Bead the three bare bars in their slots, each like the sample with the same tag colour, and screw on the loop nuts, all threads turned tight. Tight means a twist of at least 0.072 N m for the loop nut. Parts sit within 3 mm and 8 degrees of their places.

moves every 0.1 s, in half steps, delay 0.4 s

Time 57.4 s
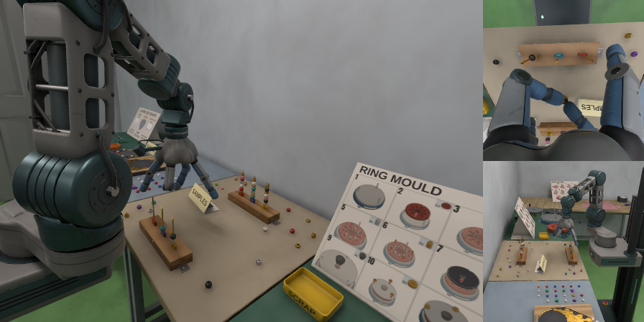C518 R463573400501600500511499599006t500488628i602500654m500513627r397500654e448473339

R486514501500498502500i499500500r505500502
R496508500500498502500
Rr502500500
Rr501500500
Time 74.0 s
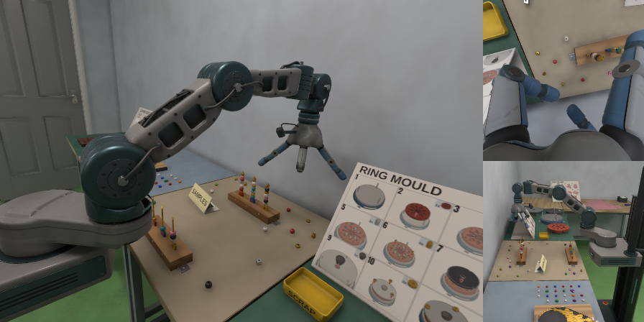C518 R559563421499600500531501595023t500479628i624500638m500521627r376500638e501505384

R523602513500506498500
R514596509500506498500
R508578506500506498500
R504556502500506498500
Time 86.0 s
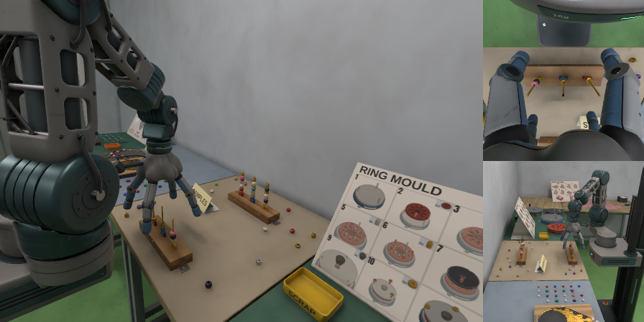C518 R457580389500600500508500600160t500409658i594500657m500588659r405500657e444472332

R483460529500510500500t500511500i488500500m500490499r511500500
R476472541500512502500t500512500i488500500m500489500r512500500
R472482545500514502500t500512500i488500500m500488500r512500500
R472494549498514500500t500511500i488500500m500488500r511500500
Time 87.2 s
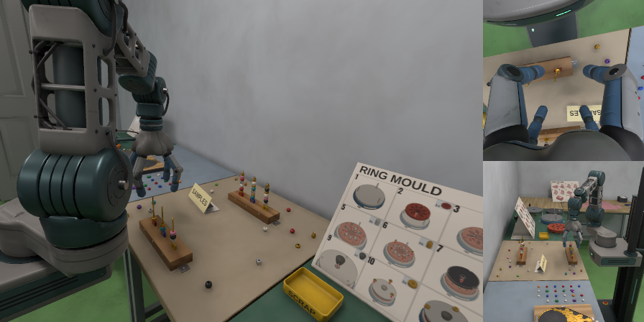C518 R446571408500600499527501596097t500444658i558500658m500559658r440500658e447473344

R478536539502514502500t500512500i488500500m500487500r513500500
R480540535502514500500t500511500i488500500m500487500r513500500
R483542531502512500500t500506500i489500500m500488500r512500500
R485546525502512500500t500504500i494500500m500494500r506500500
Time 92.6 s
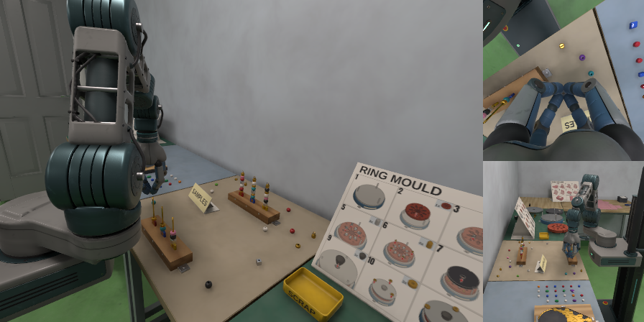C518 R439579421500600501558500582008t500487657i513500657m500514657r486500657e447475357

R548494418498512500500
R539504432498512500500
R528512451498512500500
R515514475498510498500
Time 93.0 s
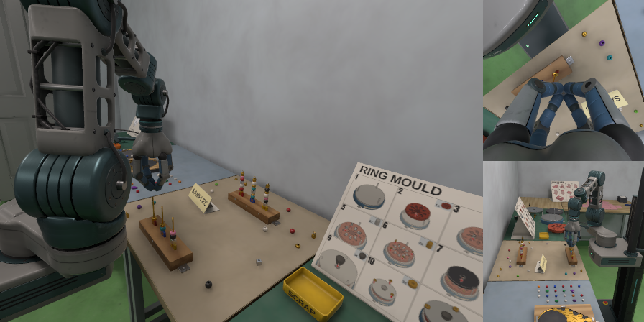C518 R449571403500600501564500577008t500487657i513500657m500514657r486500657e446472336

R506512490
R502506498500502500500
hold
hold
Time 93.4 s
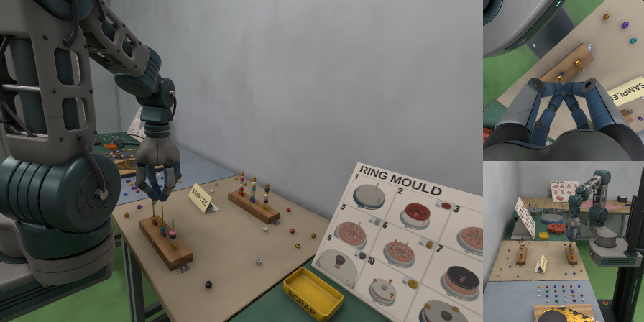C518 R457572390500600500570500571008t500487657i513500657m500514657r486500657e443472328

hold
R500506500
R500512500
R500516500
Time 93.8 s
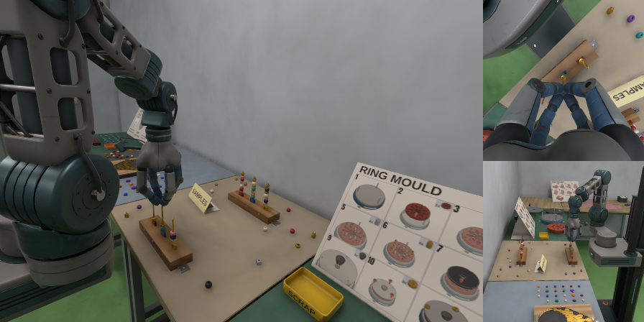C518 R457573389500600500571500570008t500487657i513500657m500514657r486500657e443472328

R500516500
R500522500
R500530500
R500540500
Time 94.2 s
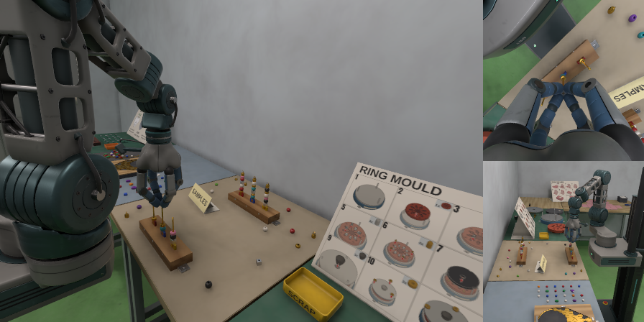C518 R457575389500600500571500570008t500487657i513500657m500514657r486500657e443472329

R500544502
R500540500
R500528500
R500514500
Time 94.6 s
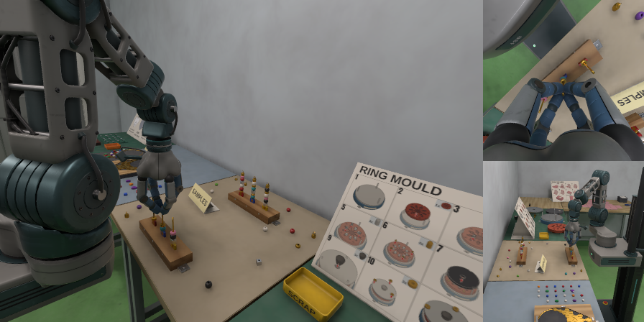C518 R457580389500600500571500570008t500487657i513500657m500514657r486500657e444472332

hold
hold
hold
Rt500502500i497500499m500497499r503500499
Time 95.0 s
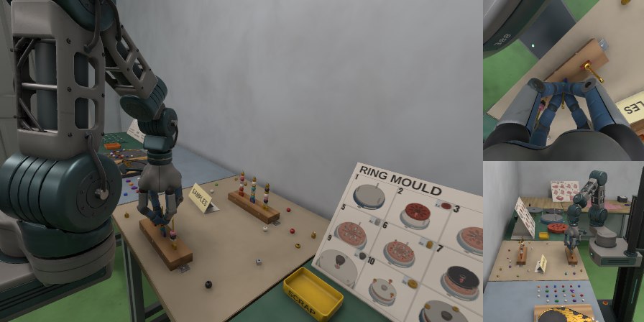C518 R457588389500600500571500570008t500487657i513500657m500514657r486500657e446473338

R500502500t500499500i499500500m500499500r501500500
Rt500498500i502500500m500502500r498500500
R500496500i502500500m500502500r498500500
R500474500
R500454500t500499500
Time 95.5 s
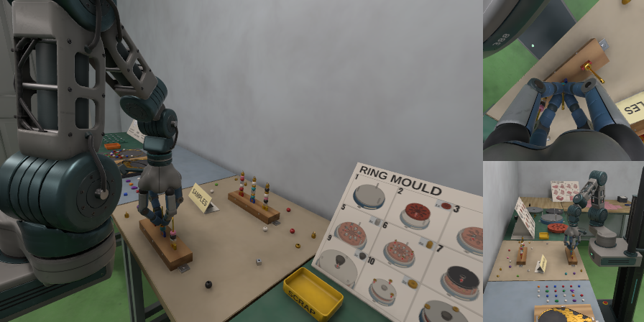C518 R457588389500600500571500570009t500486658i514500657m500514658r486500657e446473338

R500444500i501500500m500501500
R500446500t500499500i501500500
R500462502t500499500r499500500
R500478500i501500500
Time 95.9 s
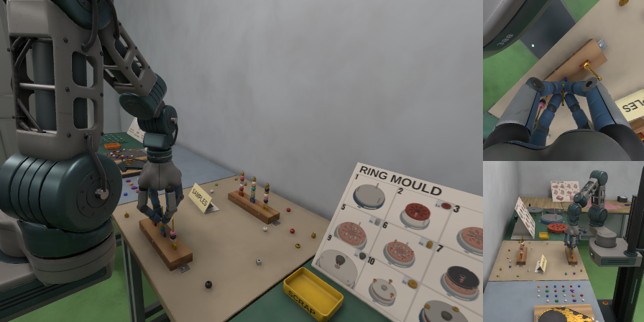C518 R457585389500600500571500570012t500485657i516500658m500516658r484500658e446473337

hold
R500498500
hold
hold
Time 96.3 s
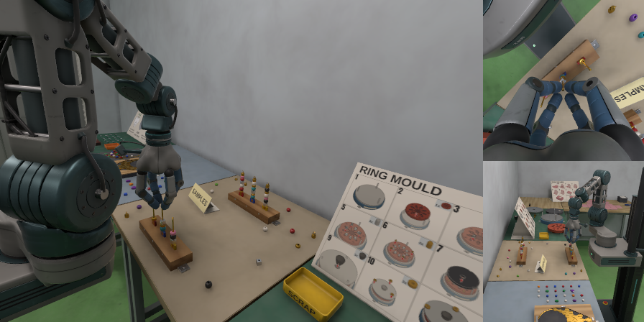C518 R457575389500600500571500570014t500483657i516500658m500517658r483500658e444472329

R489494520500496500500t500489500i511500500m500511500r489500500
R480488543500490500500e504502532
R469494571498484500500
R458502586500478500500
R453508598500474500500
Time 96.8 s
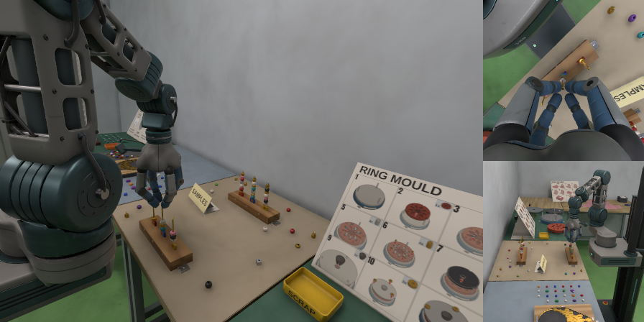C518 R457574390500600500571500571018t500481657i518500658m500518658r481500658e444472330

R453514598500474500500
R453522598502476500500
R453528598502476500500
R456536594502474500500
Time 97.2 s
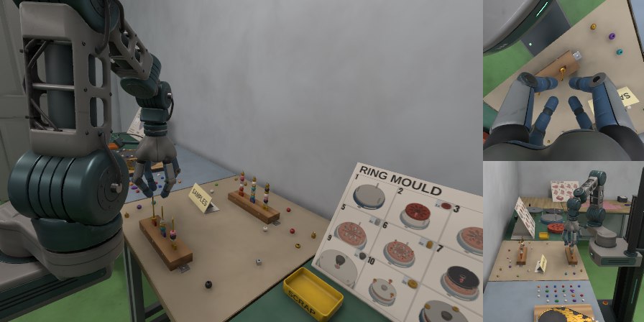C518 R450573405500600500561500579036t500472657i527500658m500527658r472500658e446473340

R458544590502474500500
R462556578502474500500e482538589
R469566565502476500500
R482564541502482500500
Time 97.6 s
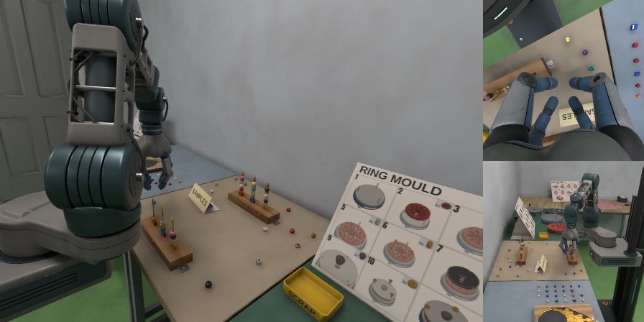C518 R439580428500600499543501590036t500472657i528500658m500528658r472500658e447477368

R493554522502488500500
R498534506
R500518500502498500500
hold
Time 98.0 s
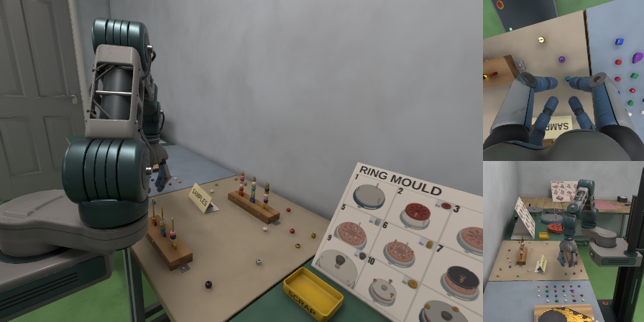C518 R432591441501600499529501596036t500472657i528500658m500528658r472500658e444484382

R502502500
hold
hold
R500514500
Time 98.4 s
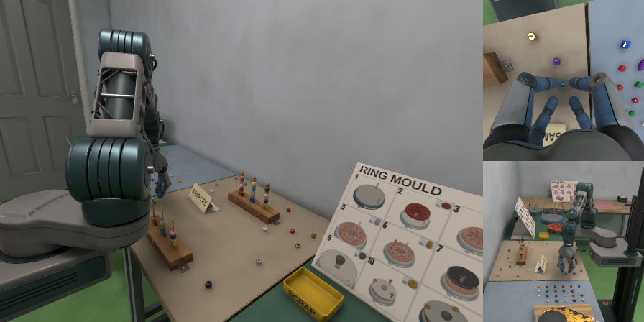C518 R432597443501600499525501597036t500472657i528500658m500528658r472500658e443487388

R500526500
R500530500502500502500
R500526498
R500518498
R500510500
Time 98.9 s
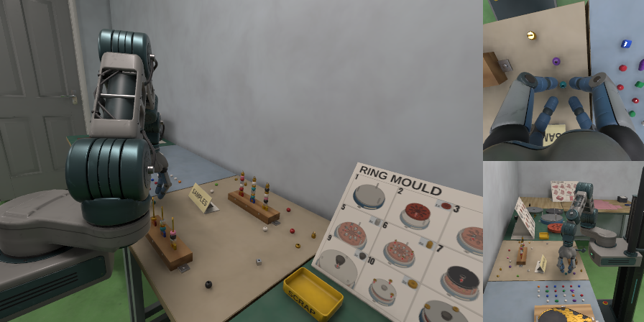C518 R432599443501600500525500597036t500472657i528500658m500528658r472500658e443488389

hold
hold
Rt500505500i495500500m500494500r505500500
hold
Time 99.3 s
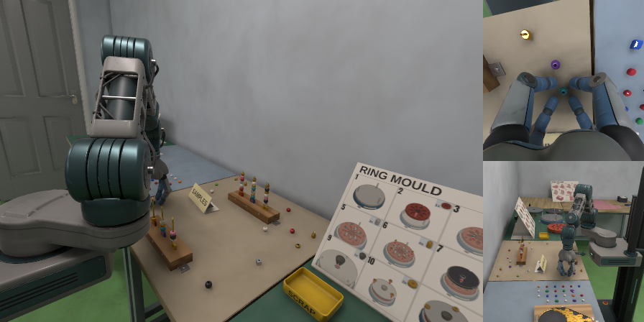C518 R432604443500600500525500597036t500472657i528500658m500528658r472500658e442490391

Rt500505500i495500500r505500500
Rt500505500i495500500m500494500r505500500
Rt500505500i495500500m500494500r505500500
Rt500505500i495500500m500494500r505500500
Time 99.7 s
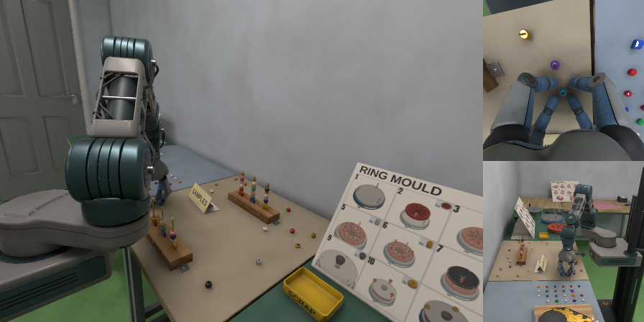C518 R432604443500600500525500597032t500474657i526500658m500525658r474500658e442490391

Rt500505500i495500500m500494500r505500500
Rt500505500i495500500m500494500r505500500
Rt500505500i495500500m500494500r505500500
Rt500499500i494500500m500499499r506500500
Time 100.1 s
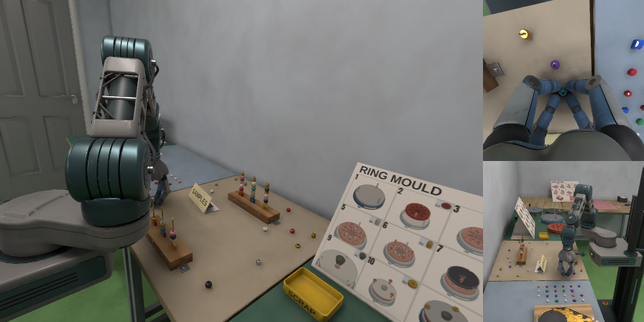C518 R432604443500600500525500597019t500481657i520500658m500519658r480500658e442490391

Rt500503498i496500498m500494497r504500498
Rt500506497i493500496m500491495r507500496
hold
Rt500505498
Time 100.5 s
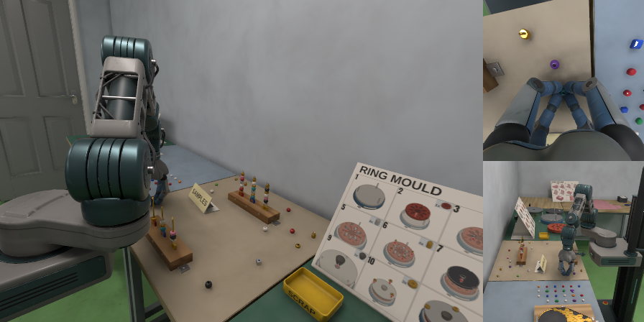C518 R432604443500600501525499597013t500484659i516500658m500516659r484500658e442490391

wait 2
R500482500i494500497
R502460498
R507436488500496500500
R513422473500494500500
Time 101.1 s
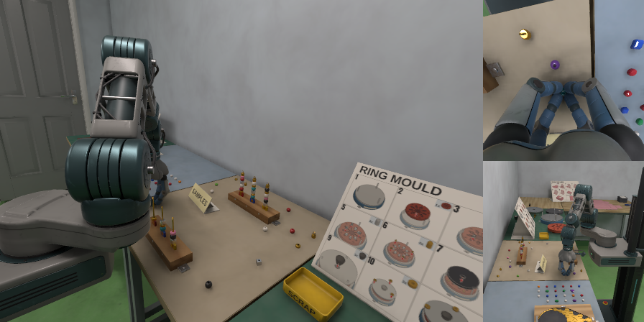C518 R432604443500600500525500597012t500485658i515500658m500515658r484500658e442490391

R522422451500494500500
R531430433498494500500
R538442422498494500500
R540452416498494500500
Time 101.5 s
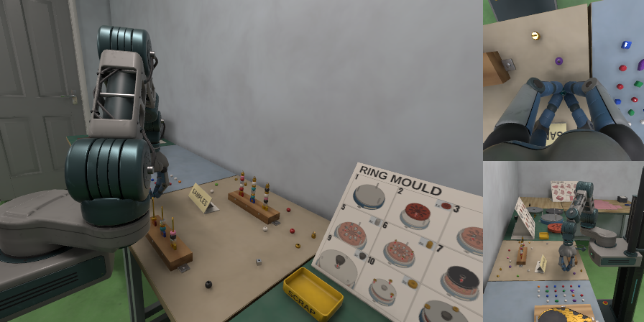C518 R433592440500600501523499597012t500485658i515500658m500515658r484500658e444484383

R542462410498494500500
R542468408498494500500
R544474408498494500500e495488402
R544478408498494500500
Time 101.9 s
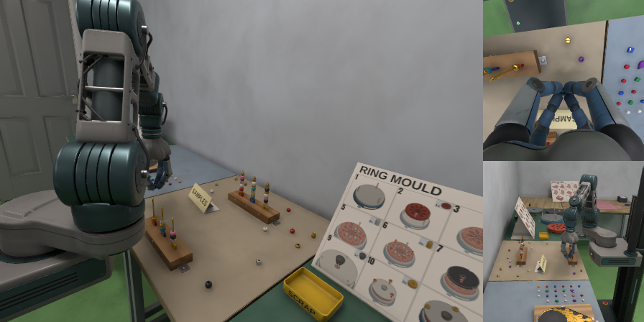C518 R439580427500600501519499598012t500485658i515500658m500515658r484500658e447477368

R542482408498494500500
R540490418498492500500
R531498433498492500500
R522504453498494498500
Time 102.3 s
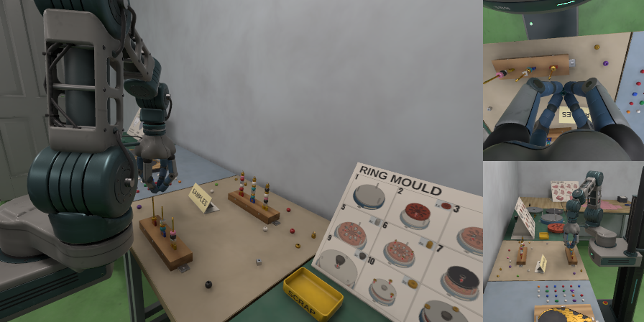C518 R450573405500600501514499599012t500485658i515500658m500515658r484500658e447473342

R513506475498496498500
R506508490
hold
R500502500
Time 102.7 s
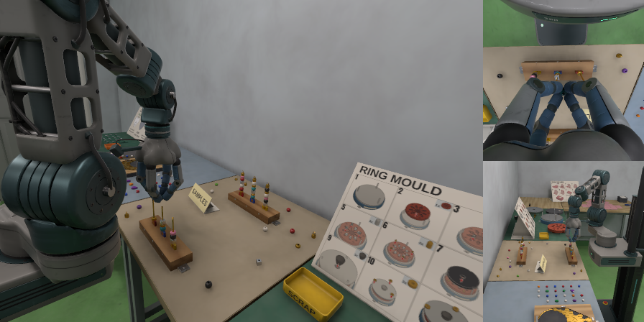C518 R457572390500600501508499600012t500485658i515500658m500515658r484500658e444472328

R500500500
hold
hold
R500506500
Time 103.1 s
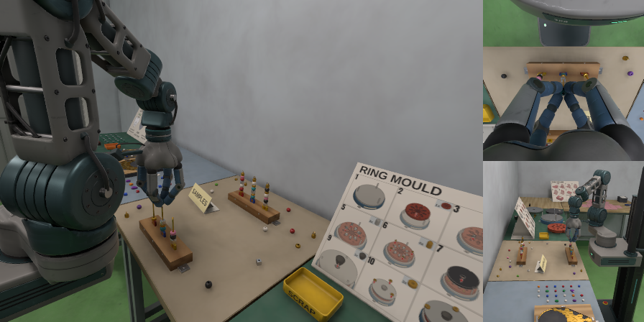C518 R457573389500600500508500600012t500485658i515500658m500515658r484500658e444472328

R500514500
R500516500
R500516500
R500526500
R500540500
R500542502
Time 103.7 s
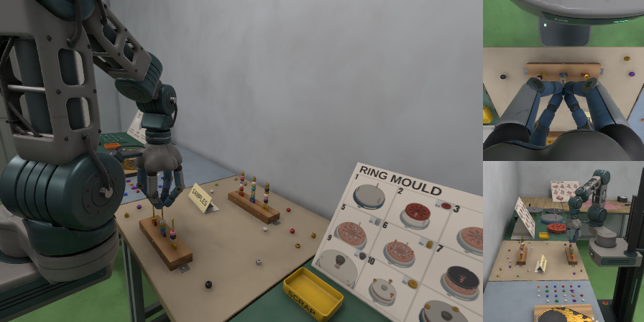C518 R457575389500600500508500600012t500485658i515500658m500515658r484500658e444472329

R500534500
R500520500
Rm500493497
R500500500
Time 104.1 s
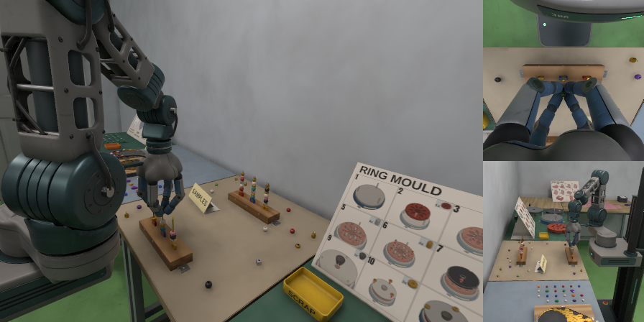C518 R457582389500600500508500600012t500485658i515500658m500515658r484500658e445472333

hold
Rt500503498i495500497m500494497r505500497
Rt500501499i498500499m500498499r502500499
R500502500t500499500i501500500m500501500r499500500
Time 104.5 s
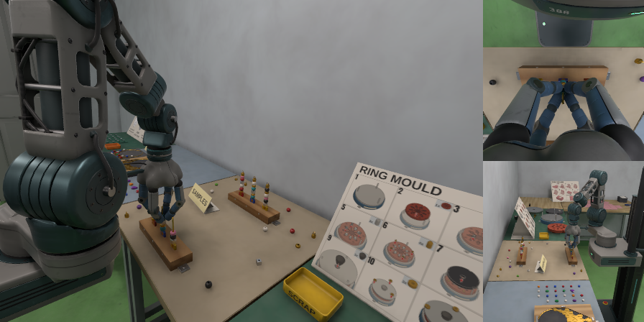C518 R457585389500600500508500600012t500485658i515500658m500515658r484500658e446472336

Rt500497500i503500500m500503500r497500500
R500496500t500495500i505500500m500505500r495500500
R500476500t500487500i514500500m500514499r487500500
R500454500t500490500i511500500m500511499r490500500
R502446500i507500500
R506448506t500499500m500502500
R521460527500506500500
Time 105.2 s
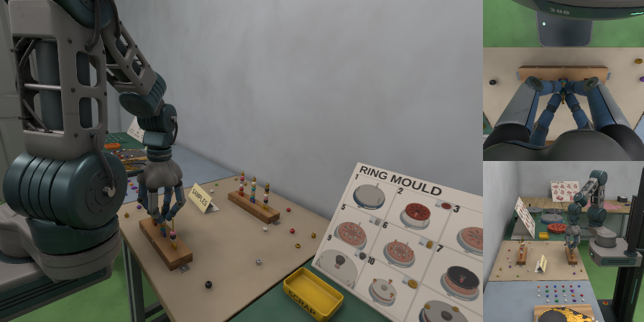C518 R457585389500600500508500600017t500481658i518500658m500518658r482500658e446472336

R538472548500514500500
R555482567498524502500
R564486577498532500500
R568488583500538500500
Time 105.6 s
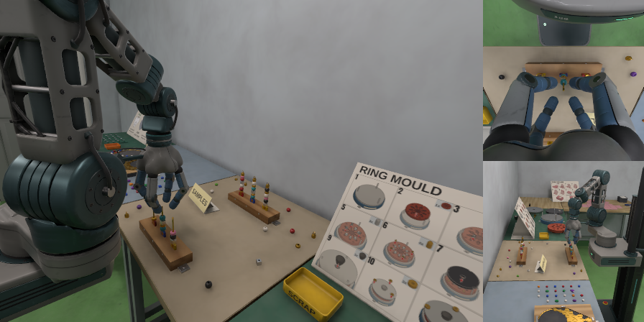C518 R458573390500600501508499600038t500472658i528500658m500528657r472500658e445472330

R568490585502542498500
R570492583502542498500
R570494583500540498500e540526578
R570496585500540498500
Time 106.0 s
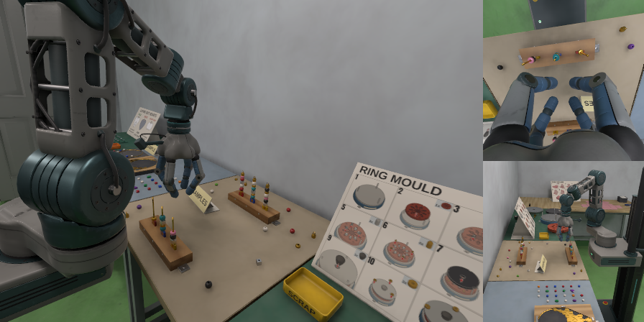C518 R468570402499600499524501597037t500472658i528500658m500528658r472500658e450472341

R570496583502542498500
R570496587502542498500
R568498585502542498500
R568500585502540498500
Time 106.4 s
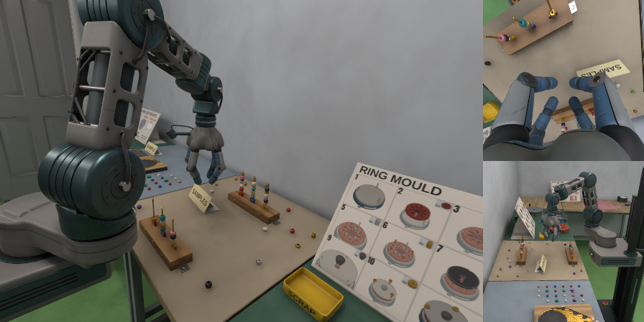C518 R483568420499600499552501586037t500472658i528500658m500528658r472500658e458476359

R568500585502540498500
R570500585500542498500
R568504583500542498500
R560514577502540498500e536556578
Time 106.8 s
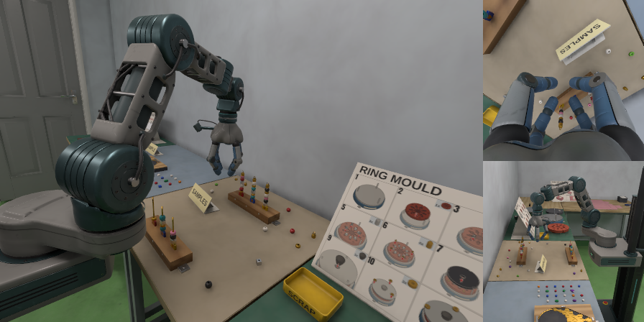C518 R498567438499600499575501566037t500472658i528500658m500528658r472500658e467483376

R553530567502540498500e533558570
R546558554502542498500e529558561
R538582548502540498500e524558551
R526594533502536498500e518554539
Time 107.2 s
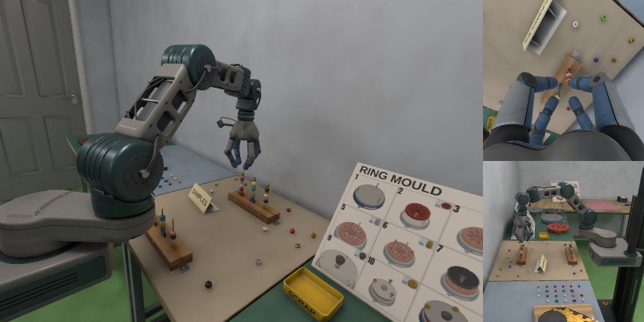C518 R513567456499600499592501540037t500472658i528500658m500528658r472500658e477492395

R517594521500532498500e511546529
R508578510500522498500e507536516
R502558506502512498500
R502536502502506498500
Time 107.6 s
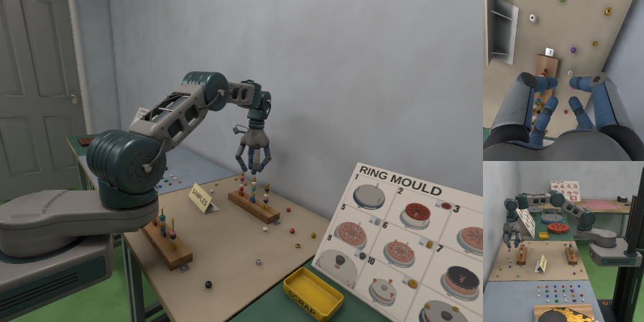C518 R523578468499600500599501511037t500472658i528500658m500528658r472500658e483505409

R500520502
R498508502
hold
hold
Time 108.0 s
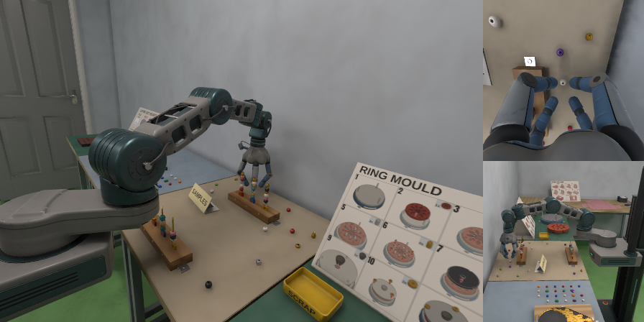C518 R525595471499600499600501494037t500472658i528500658m500528658r472500658e486514414

hold
R500514500
R498526498
R498530498
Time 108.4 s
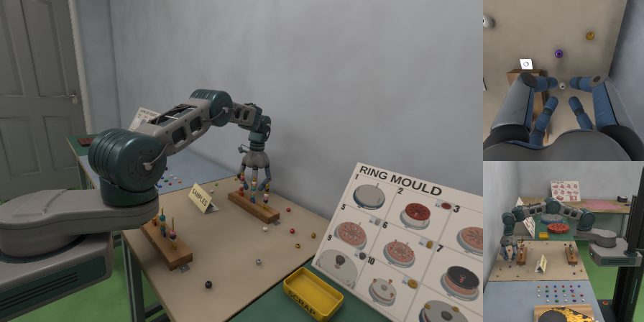C518 R525598472500600500600500493037t500472658i528500658m500528658r472500658e486515414

R498526500
R498518500
R500510500
hold
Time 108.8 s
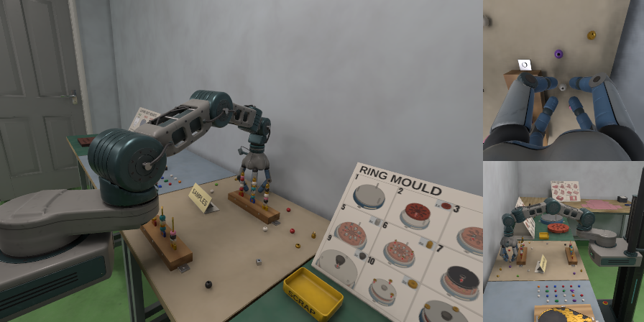C518 R525600471500600500600500493037t500472658i528500658m500528658r472500658e486516414

hold
Rt500505500i495500500m500495500r506500500
hold
Rt500505500i494500500m500494500
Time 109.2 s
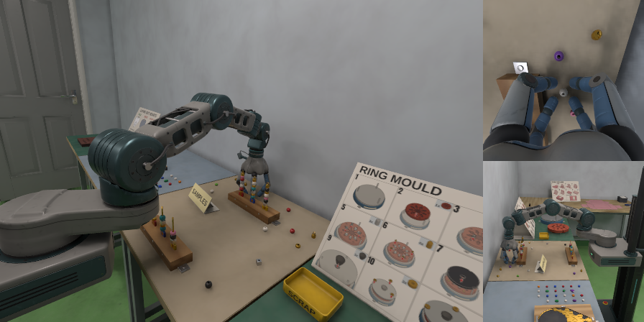C518 R525604471500600500600500493037t500472658i528500658m500528658r472500658e486517415

Rt500505500i494500500m500494500r506500500
Rt500505500i494500500m500494500r506500500
Rt500505500i494500500m500494500r506500500
Rt500505500i494500500m500494500r506500500
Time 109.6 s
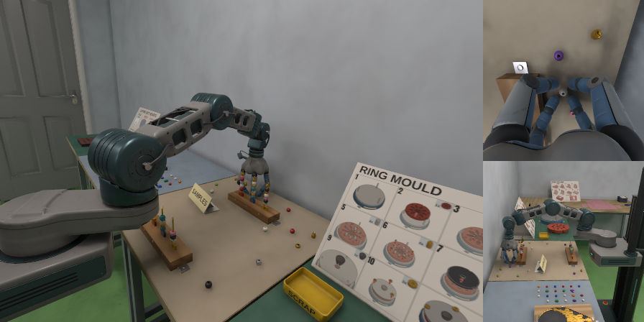C518 R525604471500600500600500493029t500476658i524500658m500524658r476500658e486517415

Rt500505500i494500500m500494500r506500500
Rt500506500i494500500m500494500r506500500
Rt500502499i497500499m500498499r503500499
Rt500504497i493500496m500493496r507500496
